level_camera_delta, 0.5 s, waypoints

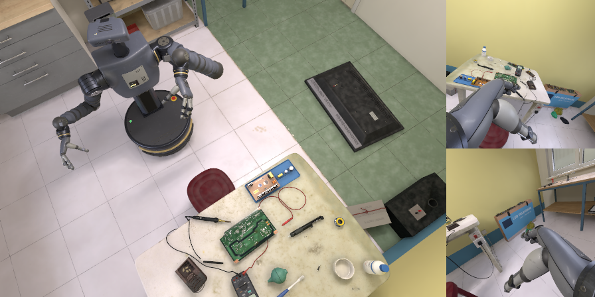R -835 1360 503, 71 55 -44, -44 -14 -89, 96, tips 15 -12 123, 21 106 124, 4 106 125, -13 107 122, -28 104 102. L -248 996 591, -55 53 -65, -75 4 66, 96, tips 15 12 123, 21 -106 124, 4 -106 125, -13 -107 122, -28 -104 102. Base. Camera 2137, -3 93 38, 100 4 0

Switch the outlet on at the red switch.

B500500525
